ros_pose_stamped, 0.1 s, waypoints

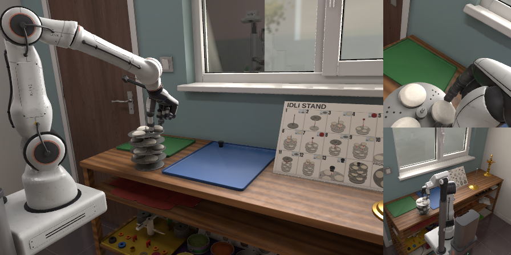R 537 -48 1002, -3 21 -98, 99 15 0, 27, tips 21 34 176, 22 100 178, 9 63 94, -14 59 84, -31 58 76. Base. Camera -398 -873 1312, 80 55 -25, 55 -83 -6
pose: {position: {x: 0.5373, y: -0.0483, z: 1.0023}, orientation: {x: -0.646, y: -0.755, z: -0.070, w: 0.082}}
gripper: {position: 0.0266}
thumb: {thumb_x: 0.0215, thumb_y: 0.0338, thumb_z: 0.1762}
index: {index_x: 0.0216, index_y: 0.1004, index_z: 0.1776}
middle: {middle_x: 0.0093, middle_y: 0.0629, middle_z: 0.0939}
ring: {ring_x: -0.0145, ring_y: 0.0589, ring_z: 0.0843}
little: {little_x: -0.0305, little_y: 0.0577, little_z: 0.0762}
base: {forward: 0.0000, left: 0.0000, turn_left: 0.000}

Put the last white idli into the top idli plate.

pose: {position: {x: 0.5373, y: -0.0485, z: 0.9993}, orientation: {x: -0.647, y: -0.755, z: -0.070, w: 0.081}}
gripper: {position: 0.0120}
thumb: {thumb_x: 0.0216, thumb_y: 0.0380, thumb_z: 0.1755}
index: {index_x: 0.0221, index_y: 0.0964, index_z: 0.1770}
middle: {middle_x: 0.0093, middle_y: 0.0630, middle_z: 0.0939}
ring: {ring_x: -0.0148, ring_y: 0.0594, ring_z: 0.0840}
little: {little_x: -0.0298, little_y: 0.0576, little_z: 0.0762}
base: {forward: 0.0001, left: 0.0002, turn_left: -0.001}
